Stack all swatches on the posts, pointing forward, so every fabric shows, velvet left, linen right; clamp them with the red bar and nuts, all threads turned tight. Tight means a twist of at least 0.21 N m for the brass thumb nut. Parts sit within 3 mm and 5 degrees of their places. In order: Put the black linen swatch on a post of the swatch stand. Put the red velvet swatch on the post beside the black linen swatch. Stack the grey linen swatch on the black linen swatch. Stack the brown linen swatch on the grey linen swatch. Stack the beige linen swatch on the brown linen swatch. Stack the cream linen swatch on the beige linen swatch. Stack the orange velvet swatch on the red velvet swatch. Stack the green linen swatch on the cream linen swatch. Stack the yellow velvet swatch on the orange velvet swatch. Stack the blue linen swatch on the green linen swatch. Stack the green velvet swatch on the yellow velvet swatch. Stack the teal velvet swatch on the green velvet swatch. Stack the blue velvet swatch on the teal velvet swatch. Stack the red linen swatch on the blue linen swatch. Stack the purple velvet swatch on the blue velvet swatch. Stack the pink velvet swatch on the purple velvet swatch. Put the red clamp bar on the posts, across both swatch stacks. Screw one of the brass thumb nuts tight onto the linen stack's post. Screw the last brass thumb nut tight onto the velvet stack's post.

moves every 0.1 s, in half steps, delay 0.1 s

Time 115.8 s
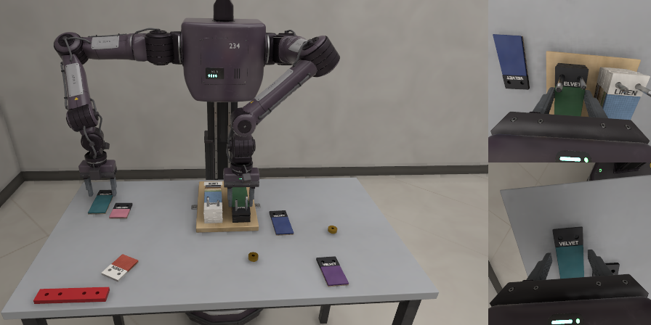C528 R377678510499600500600501509070e351559559 L500668487500600501400500492057e554550503

R502506501 Le504512500
L503500503
hold
hold
R501498503500500500460 L501500503500500500513
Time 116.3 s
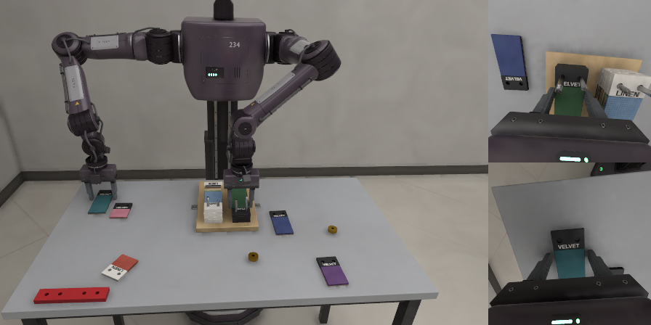C528 R377680510500600500600500509070e351559558 L500669487500600501400500492057e554551503

R501498503500500500460
R501498503500500500460
hold
hold
R502498501500500500460
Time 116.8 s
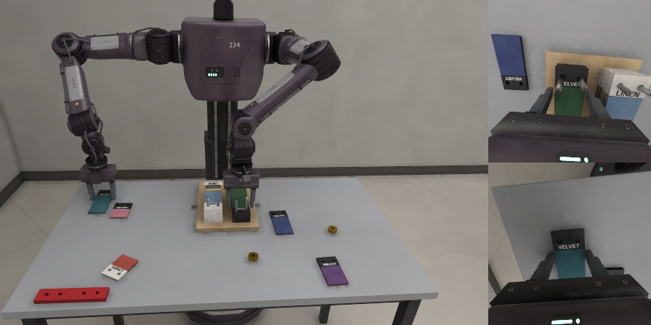C528 R377680510500600500600500509057e351559558 L500669487500600501400500492070e554551503

R502498501500500500490
R501498503500500500490
R501498503500500500490 L502496501
R503494503 L502488501
R503488503 L506476502
R502472501 L516454504
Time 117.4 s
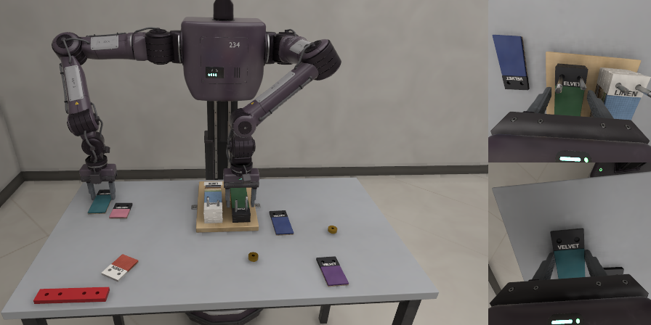C528 R377679510500600500600500509057e351559559 L500666487500600501400500492070e555549503

R504456501500498500500 L532436506
R515434501500490500500 L559444507
R530418499500480500500 L584466508
R553410490500464500500 L609486511e591496543
R576412486500446500500 L626496511e614526560
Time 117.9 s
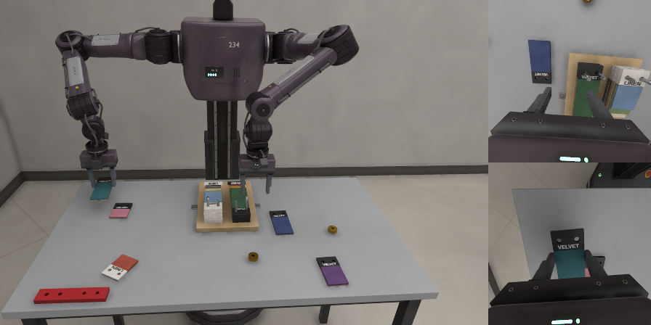C528 R383661509500600499597500524057e351558566 L518655489500600500400500492070e574541512

R599424482500430500500 L635500510e620542578
R613440479502418501500 L637500511e606540587
R620460477502414501500 L630500513e586526588
R622480478500412500500 L617500512e567526583
R621492479500412500500 L593500509
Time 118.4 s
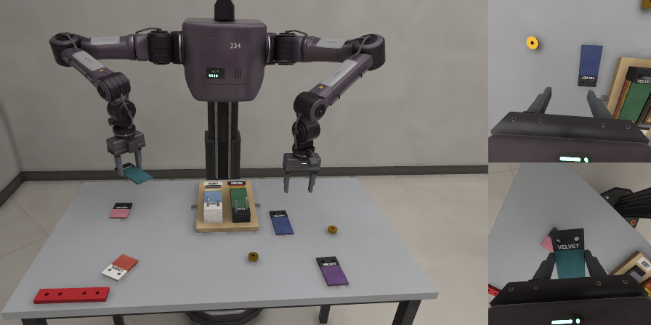C528 R413647503500600500554500584057e355557542 L553655491499600501400500492070e601551536

R621496479500412500500 L567500508
R622498478499412497500e580482372 L539498504
R622500478499412497500e597468380 L518498503
R619498479500412500500e612472391 L506498502
R619498479500412500500e611484409
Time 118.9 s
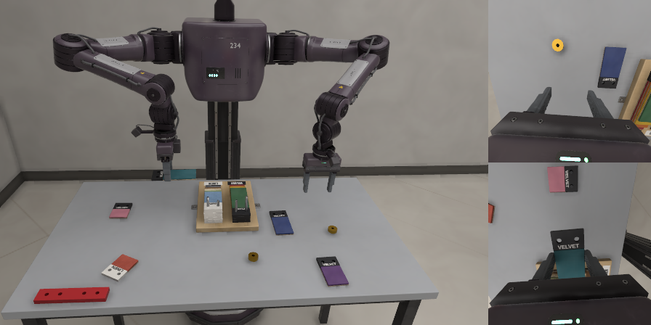C528 R446647496500600500472500596057e379551508 L563655492500600501400500492070e605551543

R621498479501412498500e616488426
R619498479499412497500
R619496479498412499500 L499498504
R617498480498412499500 L499498504
R612498480498416499500
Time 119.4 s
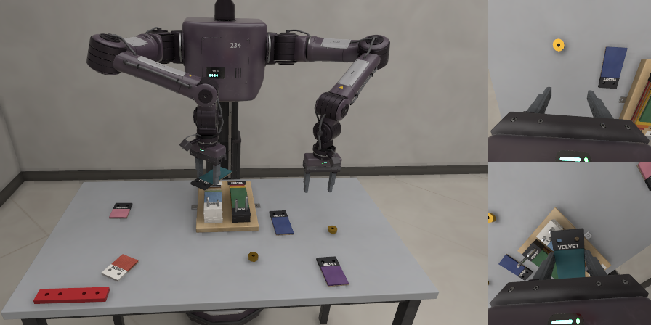C528 R479647490500600500410500543057e412549492 L563655492500600501400500492070e605551543

R601498482501424498500
R580498485501440498500e584490498
R556502489499456497500e563490503
R530506494498474499500e540500502
R511510500498488499500
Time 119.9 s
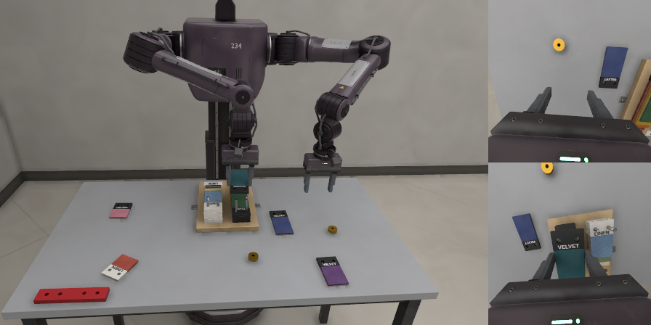C528 R499648486500600500400500494057e432547492 L564655493500600501400500492070e605551543

R501514503
R499512502
R499508502
R499504502
hold
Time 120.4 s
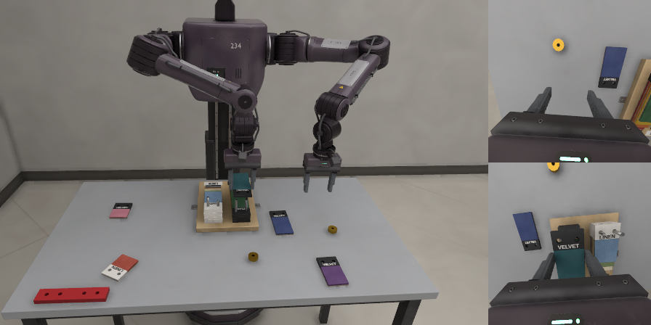C528 R500651486500600500400500492057e433549492 L563655492500600501400500492070e605551543

hold
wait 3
R493498502 L495498502
hold
R495500502 L495498502
hold
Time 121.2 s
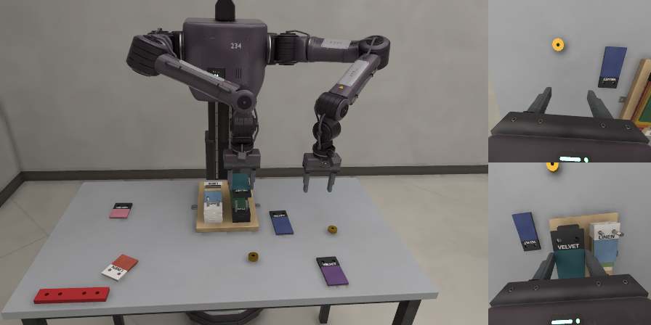C528 R499651486500600500400500492057e433549491 L563655493500600501400500492070e605551542

hold
R498500506
R499502508
R497504507
R496506505
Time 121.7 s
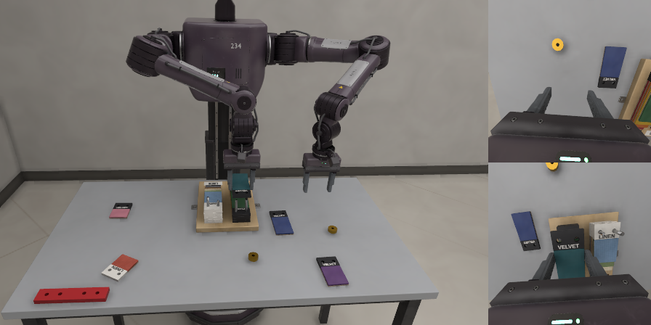C528 R500651487500600500400500492057e433549491 L563655493500600501400500492070e605551542

R497508501
R497510501
R497508501
R497506501
hold
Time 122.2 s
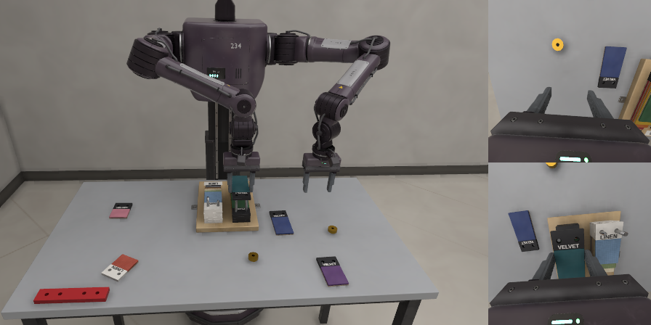C528 R499654487500600500400500492057e433551491 L563655492500600501400500492070e605551542

hold
hold
R499502504
R499508504
R499510504
R497510501
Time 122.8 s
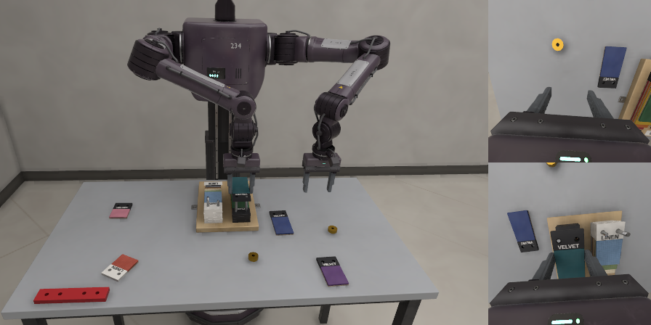C528 R499656487500600500400500492057e434552491 L563655493500600501400500492070e605551542

R497514501
R497518501501500498500
R497520503
R497522503500500500500
R499522502
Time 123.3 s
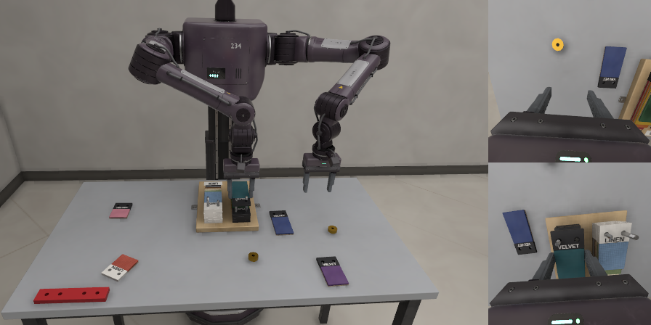C528 R499661487501600500400501492057e434555491 L563655493500600501400500492070e605551542

R499522502
R499520502
R497516501
R497512503
R497506503
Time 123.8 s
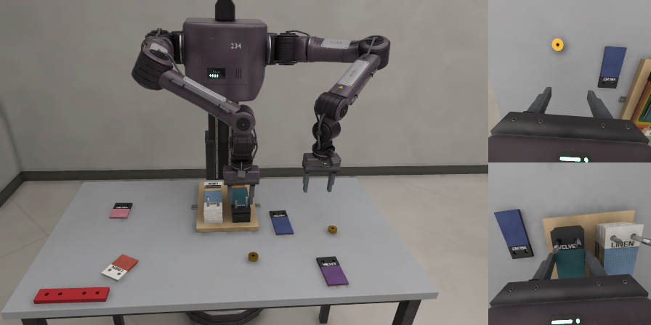C528 R499666487500600500400500492057e436559491 L563655493500600501400500492070e605551542

R497502501
hold
hold
R497500501500500500513
hold
hold
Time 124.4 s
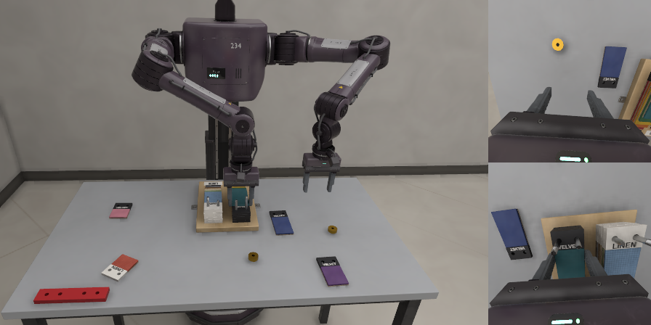C528 R499667487500600500400500492057e436559491 L563655493500600501400500492070e605551542

hold
hold
hold
R499492504
R499482504 L497498503500496500500
R496460500 L493498502500484500500
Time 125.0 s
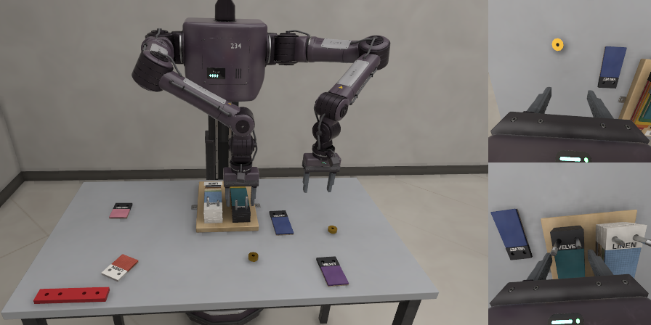C528 R499666487500600500400500492070e435558491 L563655493500600501400500492070e605551542

R492434499e487458499 L487498501498466499500
R480426497e477450500 L478496500498444499500
R462440492 L472496500500424500500
R437464487 L466498500500410500500
R414484478 L462500498500400500500
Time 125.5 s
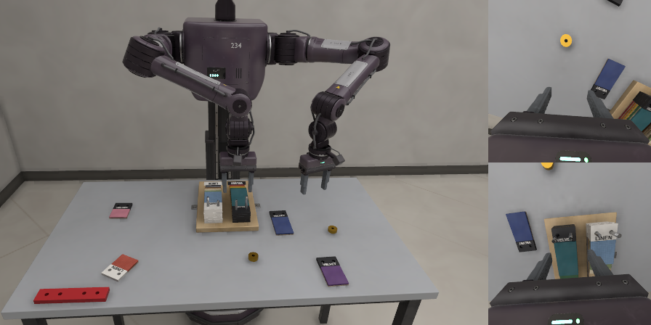C528 R494651485501600500400501492070e425548491 L558655492500600500416500445070e603553540

R395498473 L462500498500394500500
R385500470 L462498498500392500500e486512474
R383500471 L461498500500392500500e483510472
R383500471 L463498501500390500500e484510475
R381498470 L463502501500390500500e480518473
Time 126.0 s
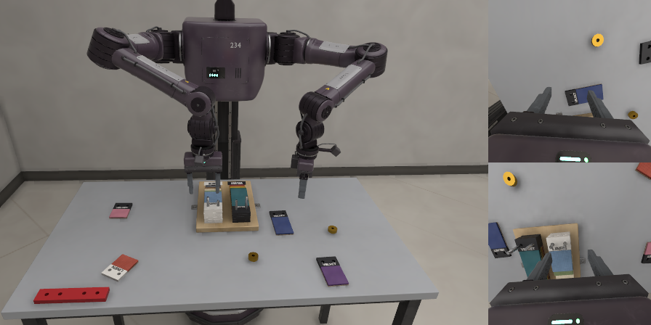C528 R464650477501600500400501492070e399545497 L548655491500600500502500400070e600557534

R384498469 L462506498500392500500e480520473
R384500469 L464510499500392500500e478518473
R382500468e433508541 L464514499500392500500e476522472
R385504471e440516539 L464520499500396500500e476524472
R392510474e450524537 L468524501500402500500
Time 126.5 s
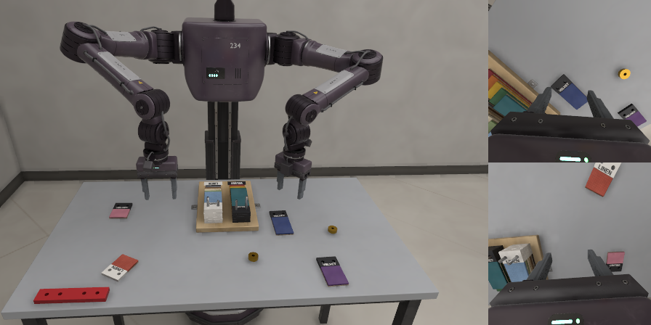C528 R433650468501600501400501492070e379545508 L538658491500600500586500450070e594562527

R410514479e467526526 L472522500500416500500
R431520485499500502500e482522514 L480520501500434500500
R455518489e491512507 L489516502499458502500
R479510494 L496512500499478502500
R494502500 L499508502500490500500
